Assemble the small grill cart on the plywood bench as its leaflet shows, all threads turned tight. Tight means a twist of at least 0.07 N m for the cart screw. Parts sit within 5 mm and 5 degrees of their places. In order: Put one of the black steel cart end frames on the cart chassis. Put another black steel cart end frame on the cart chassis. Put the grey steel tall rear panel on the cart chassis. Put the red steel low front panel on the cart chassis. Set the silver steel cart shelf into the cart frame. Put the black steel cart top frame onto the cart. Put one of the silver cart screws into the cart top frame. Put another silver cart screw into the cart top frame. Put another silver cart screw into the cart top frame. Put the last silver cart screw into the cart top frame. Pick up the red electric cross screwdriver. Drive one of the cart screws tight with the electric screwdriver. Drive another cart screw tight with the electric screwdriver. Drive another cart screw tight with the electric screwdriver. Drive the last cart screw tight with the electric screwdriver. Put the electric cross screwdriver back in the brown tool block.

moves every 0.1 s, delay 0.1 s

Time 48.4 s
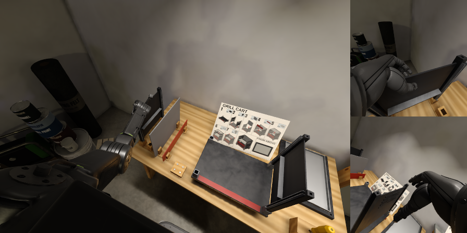C548 R629610270484585549506451587081t513490603i518589604m503590605r489590602l476588586e587603177 L451658415531576556588500452024t513479604i517442605m503442605r490442602l477440592e448609305 E524549

L499512499
hold
hold
hold
L499503499
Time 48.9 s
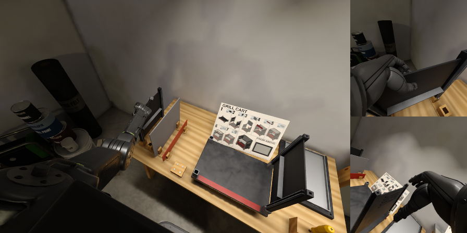C548 R629611270483585549506451587081t513490603i518589604m503590605r489590602l476588586e587603178 L451662415531577556587500451024t513479604i517442605m503442605r490442602l477440592e449607307 E524549

hold
Lt500495500i500504500m500505500r500504500l500505500
hold
Li500504500r500504500l500505500
Lt500496500i500504500m500505500r500504500l500505500
Li500504500m500505500r500504500l500506500
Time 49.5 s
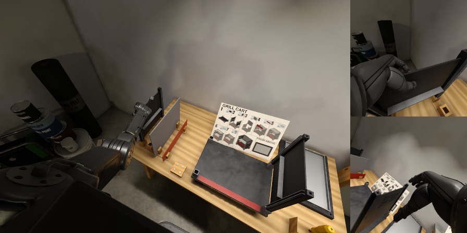C548 R629611270484585549506451587081t513490603i518589604m503590605r489590602l476588586e587603178 L451662415531577555587500451015t513474604i517447605m503448605r490446602l477446592e449607308 E524549

Lt499497500i500504500m500505500r500504500l500506500
Lt499496500i500505500m500505500r500504500l500506500
Lt500501500i500505500m500505500r500504500l500506500
Li500505500m500505500r500504500l500505500
Li500505500m500504500r500504500
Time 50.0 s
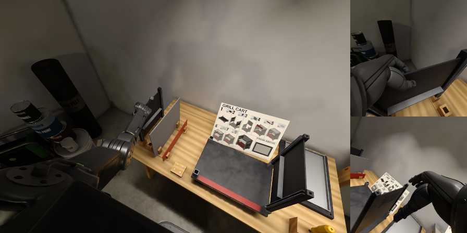C548 R629610270484585549506451587081t513490603i518589604m503590605r489590602l476588586e587603178 L451662415531577555587500451007t513473605i517453605m503455605r490452602l476454592e449607308 E524549

Lt500498500m501500500r500505500
Lt501486496i500505497m501502498
Lt500497500i500502500m500501500r500501500
Lt501491497i500504498m500502499r500504500l500503500
Lt503474488i499513494m500506497r500505500l500504500
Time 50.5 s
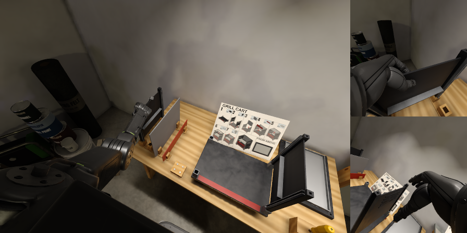C548 R629610270484585549506451587081t513490603i518589604m503590605r489590602l476588586e587603178 L451662415531578555587500451002t513472604i517457605m504457605r490457602l476456592e449607308 E524549

Lt506460475i498521488m501511494
Lt507458471i498522487m501512493r501507496
Li497522487r502509495l502503499
Li498523486
Lr502508496
L499501499
L499493499
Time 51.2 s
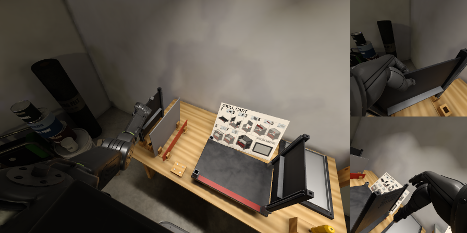C548 R629610270484585549506451587081t513490603i518589604m503590605r489590602l476588586e587603178 L451662415531578555587500451000t513470604i517460604m503459604r488460602l476460592e449607308 E524549

L499484499
L499475499t507458471r504509496
L499465499
L499455497
L500446496e491502496
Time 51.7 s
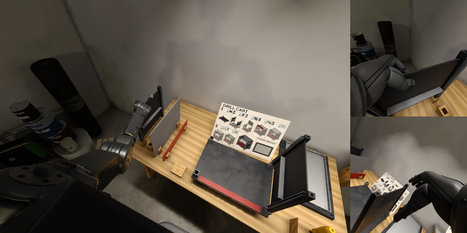C548 R629610269484586549506451587081t513490603i518589604m503590605r489590602l476588586e587603175 L451657414531577555587500451000t512470604i517460604m503459604r490459603l475460592e448609303 E524549

L499434496e490500499
L500427497i498522487r501508495e491497503
L499424497
L499424496502500499500t507459471i498524485r500506496
L497424493504500498500
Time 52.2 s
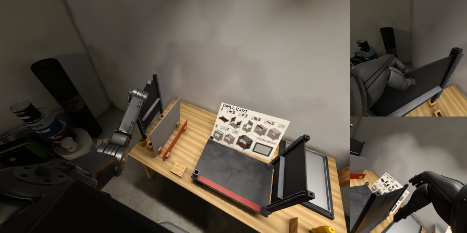C548 R629610269484586549506451587081t513490603i518589604m503590605r489590602l476588586e587603176 L451631414531577556588500452000t513469604i517458605m503459604r491461602l478462591e444609303 E524549

L495424491505500497500
L494424489506500497500e493492508
L494425487507500496500e493491510
L493426486507500496500e493490511
L493427486507500496500e497488513
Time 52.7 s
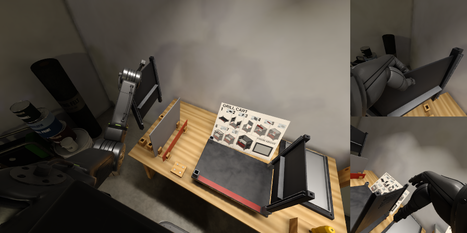C548 R629610269484586549506451587081t513490603i518589604m503590605r489590602l476588586e587603176 L449606411533573560588500452000t513469604i517458605m503459604r489461602l478462591e443607306 E524549

L494433488507500497500e519490513
L495444490506500497500e544492512
L497463493e545495508
L499479495e532496505
hold
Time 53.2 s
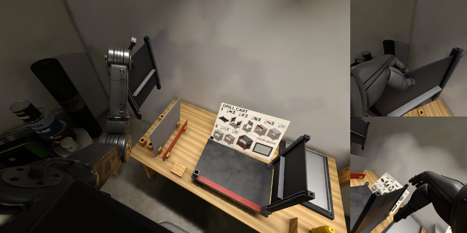C548 R629610269484586549506451587081t513490603i518589604m503590605r489590602l476588586e587603176 L447583408535568564588500452000t513469604i517458605m503459604r489461602l478462591e451603310 E524549

hold
hold
hold
B500498501
B499492502
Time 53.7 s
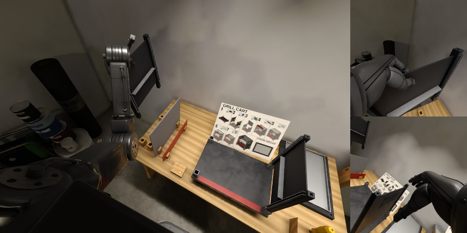C548 R629610269484586549506451587081t513490603i518589604m503590605r489590602l476588586e587603176 L447581407535568565588500452000t513469604i517458605m503459604r489461602l478462591e454603311 E524549

B497483504
B496473507
B495465509
L504494494 B495457511
B493450513
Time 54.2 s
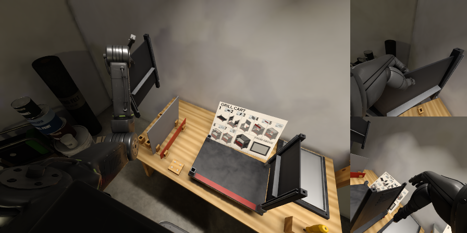C548 R630610269484586549506451587081t513490603i518589604m503590605r489590602l476588586e588603175 L448581407535568565588500452000t513469604i517458605m503459604r489461602l478462591e455603310 E524549

B493444515
L500497497502500499500t507460472i498525484m501511493r502506497 B492440516
B492437517
B491435517
B492434517
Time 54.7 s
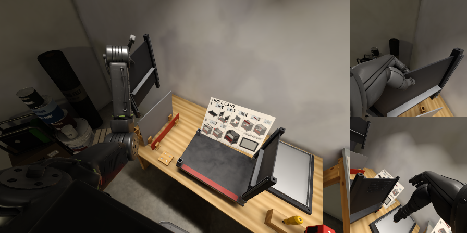C548 R629610269484586549506451587081t513490603i518589604m503590605r489590602l476588586e591603175 L447582407535567565588500452000t513469604i517459605m504459604r489461602l478462591e457603308 E524549

B492434517
L500496498 B492436517
L499496499501500498500 B492440516
L498496498 B493445515
B494450513
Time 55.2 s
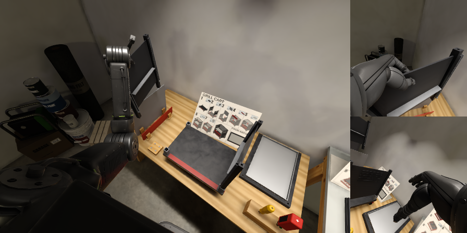C548 R629611270483585549506451587081t513490603i518589604m503590605r489590602l476588586e589603176 L447581408536567565588500452000t513469604i517459605m504459604r489461602l478462591e455603309 E524549

B494457512
B495465509
B496474507
B498482504
L496498499 B499492503
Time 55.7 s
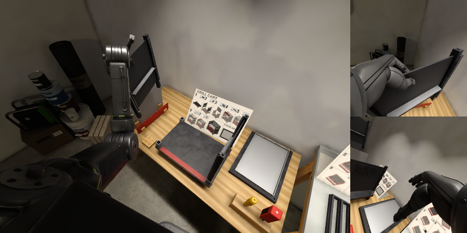C548 R629611270483585549506451587081t513490603i518589604m503590605r489590602l476588586e586603177 L447581408536567565588500452000t513469604i517459605m504459604r489461602l478462591e453603311 E524549

hold
hold
hold
hold
hold
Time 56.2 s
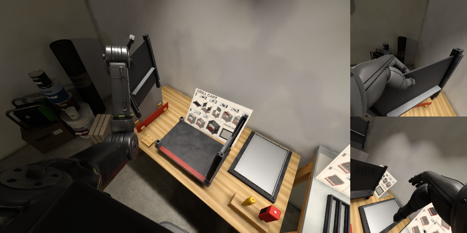C548 R629610269484586549506451587081t513490603i518589604m503590605r489590602l476588586e588603176 L447582407536567565588499452000t513469604i517459605m504459604r489461602l478462591e455603310 E524549

hold
hold
hold
hold
L509506496501502500500
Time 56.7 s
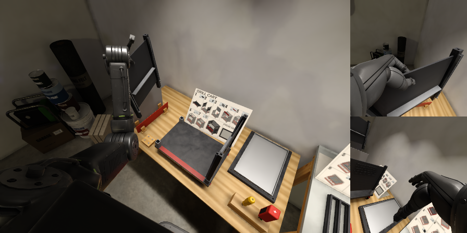C548 R629610269484586549506451587081t513490603i518589604m503590605r489590602l476588586e587603176 L447581408536567565588500452000t513469604i517459605m504459604r489461602l478462591e454603311 E524549

L521515494500505502500
L535527492499508504500
L544534491498511505500
L549539490498512506500
L551541490497512506500
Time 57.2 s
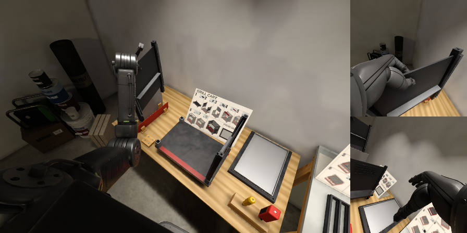C548 R629610269484586549506451587081t513490603i518589604m503590605r489590602l476588586e587603176 L456589406537570561584502446000t513469604i517459605m504460604r489461602l478462591e456607307 E524549

L550541490497512506500
L549541490498512506500e507510485
L546542490498512505500e493508489
L541542491498511505500e480506495
L528541493e472503499
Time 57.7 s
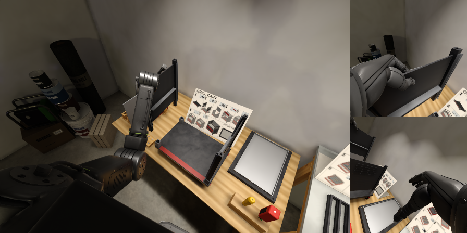C548 R629611269484586549506451587081t513490603i518589604m503590605r489590602l476588586e587603176 L476607403540576551574507433000t513469604i517459605m504460604r489462602l478462591e460612299 E524549

L516539494499505502500e475502499
L505535496500502500500e483503497
L500529497
L498519497
hold
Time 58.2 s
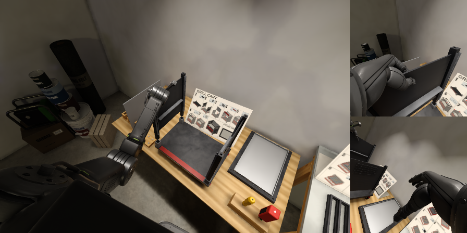C548 R629611269484586549506451587081t513490603i518589604m503590605r489590602l476588586e587603176 L484624402540579547569508428000t513469604i517458605m504460604r490463601l478462591e452613298 E524549

hold
hold
hold
hold
hold
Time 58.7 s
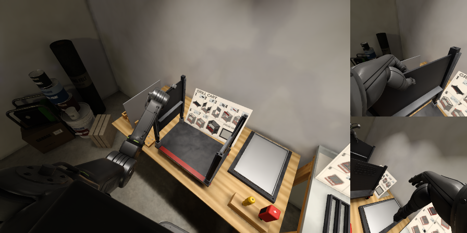C548 R629610269484586549506451587081t513490603i518589604m503590605r489590602l476588586e587603176 L484626402540578547569508428000t513469604i517458605m504460604r490462601l478462591e451614297 E524549

L499495498
hold
hold
L499498496
L499501495501501499500
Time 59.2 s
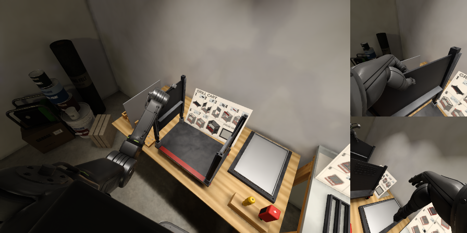C548 R629610269484586549506451587081t513490603i518589604m503590605r489590602l476588586e587603176 L484626402540579547569508428000t513469604i517458605m504460604r490462601l478462591e451614297 E524549

L499503494
L499503495
L499501497
L499500498
hold
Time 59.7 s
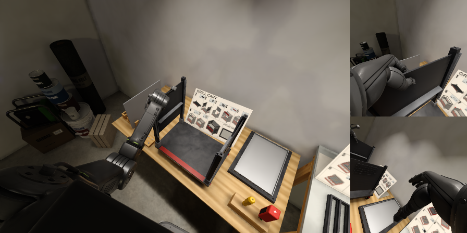C548 R629610269484586549506451587081t513490603i518589604m503590605r489590602l476588586e587603176 L484628401541578547568508427000t513469604i517458605m504460604r490462601l478462591e451615296 E524549

L498498499
L499498499t505460472i498526483
L499498498500500499500
L500498498
L501498498
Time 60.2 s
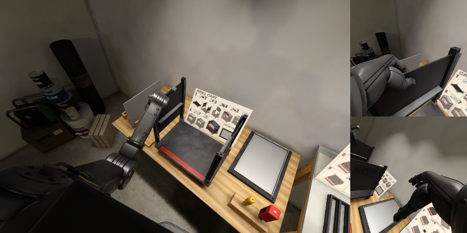C548 R629610269484586549506451587081t513490603i518589604m503590605r489590602l476588586e587603176 L484629401541578547568508427000t513469604i517458605m504460604r490462601l478462591e451615296 E524549

L500498498500500500500
L499498499
L498499499
L498499499
L498500498
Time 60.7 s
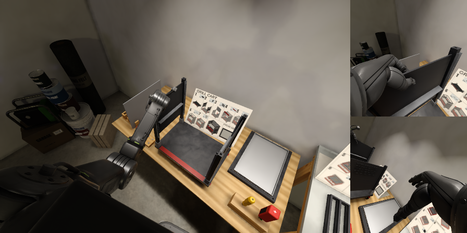C548 R629610269484586549506451587081t513490603i518589604m503590605r489590602l476588586e587603176 L485630402541579546568508427000t513469604i517458605m504460604r490462601l478462591e452615296 E524549

L499500497
L499501497
L500500497
L499500498
L498500498
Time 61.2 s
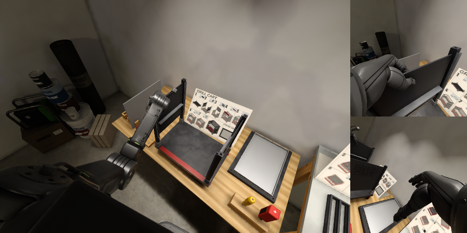C548 R629610269484586549506451587081t513490603i518589604m503590605r489590602l476588586e587603176 L485632401541579547568508427000t513469604i517458605m504460604r490462601l478462591e452615295 E524549

hold
L498498498
hold
hold
hold
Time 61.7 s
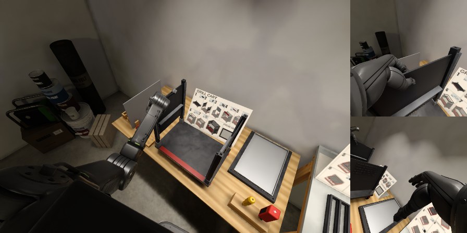C548 R629610269484586549506451587081t513490603i518589604m503590605r489590602l476588586e587603176 L485633402541579547568508427000t513469604i517458605m504460604r490462601l478462591e452615295 E524549

hold
L499497498
L499498498
L499499498
hold
L498498498
hold
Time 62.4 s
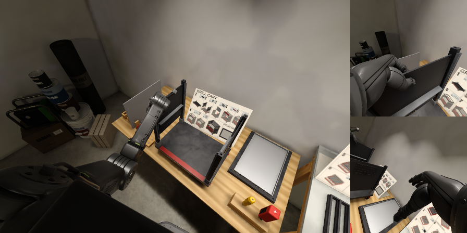C548 R629610269484586549506451587081t513490603i518589604m503590605r489590602l476588586e587603176 L485634402540579547568508427000t513469604i517458605m504460604r490462601l478462591e452615295 E524549

hold
hold
L499497497
L499498497
L499499497
L499499498t505460473r501504498
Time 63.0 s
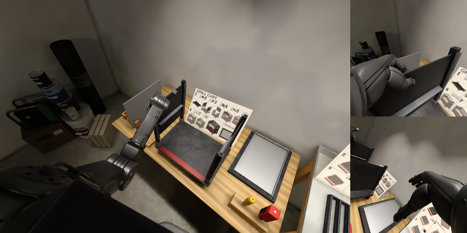C548 R629610269484586549506451587081t513490603i518589604m503590605r489590602l476588586e587603176 L485634402540579547568508427000t513469604i517458605m504460604r490462601l478462591e452615295 E524549

hold
hold
L499497498
hold
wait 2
L499499496
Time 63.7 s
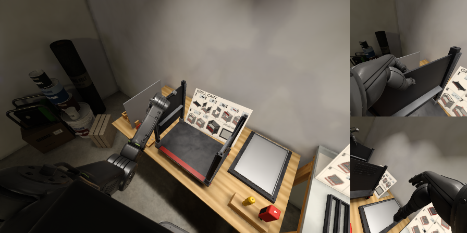C548 R629610269484586549506451587081t513490603i518589604m503590605r489590602l476588586e587603176 L485635401541579547568508427000t513469604i517458605m504460604r489462601l478462591e452615295 E524549

L499502493502500499500
L498506491503500499500e494503494
L498509490e491504493
L498511492503500500500e491502496
L498514494e492501499
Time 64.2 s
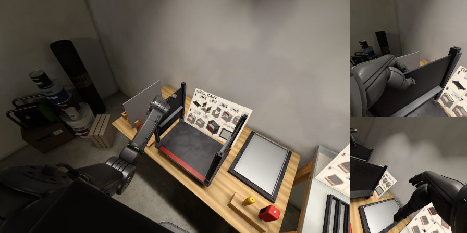C548 R629611269484586549506451587081t513490603i518589604m503590605r489590602l476588586e587603176 L484638400541577548568510427000t513469604i517458605m504460604r489462601l478462591e450616293 E524549

L498514496e494500500
L499512497
L498506498
hold
hold
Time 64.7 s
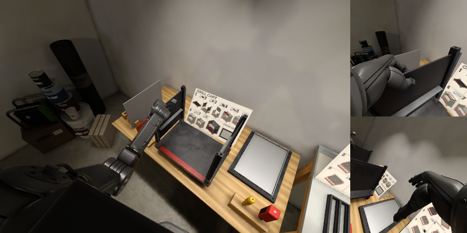C548 R629611269484586549506451587081t513490603i518589604m503590605r489590602l476588586e587603177 L484643399541577550568511428000t513469604i517458605m504460604r489462601l478462591e448617292 E524549

hold
hold
L499501499t501477490i499515493m500505497r501502499
Lt499500500i500501500m500501500r500500501
Lt500501500i500499500m500499500r500499500l500499500
Lt500501500i500498500m500498500r500498500l500498500
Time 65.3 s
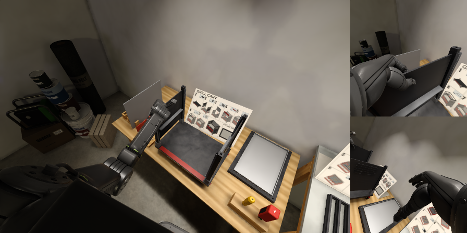C548 R629611270484585549506451587081t513490603i518589604m503590605r489590602l476588586e587603177 L484643400540577550568511428000t513471604i517457606m504459604r489462602l478462591e448617293 E524549

Lt500501499i500498499m500498499r500497499l499497500
Lt500502499i500497499m500497499r500497500l499497500
Lt499507500i500489500m500489501r500488500l498485501
Lt499508500i500488500m500487501r499484501l499484501
Lt499505501r500486500l500488500
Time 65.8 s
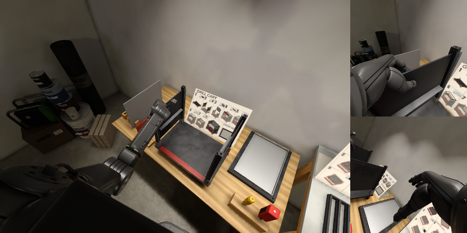C548 R629611270484585549506451587081t513490603i518589604m503590605r489590602l476588586e587603177 L484643400540577549568511427012t513476604i517450605m504452604r489454602l476453592e448617293 E524549

Lt500501500l500493500
Lm500497501l501496500
Lt500499500
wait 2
L497490497
L496478496
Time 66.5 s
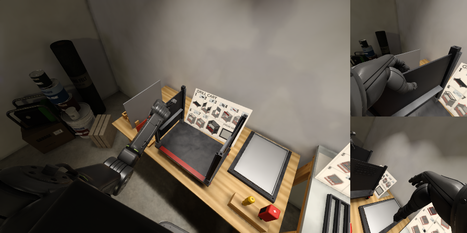C548 R629611270484585549506451587081t513490603i518589604m503590605r489590602l476588586e587603177 L484643400540577549568511427022t513478604i517443605m504443605r489443602l477442592e448617293 E524549

L494467494
L494462493
L494462492
L495466493
L496476495e494497504
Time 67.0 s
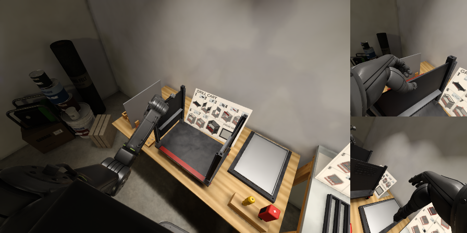C548 R629611270484585549506451587081t513490603i518589604m503590605r489590602l476588586e587603177 L483632398541577550568511428022t513478604i517443605m504443605r489443602l477441592e446617292 E524549

hold
hold
hold
L499499499
hold
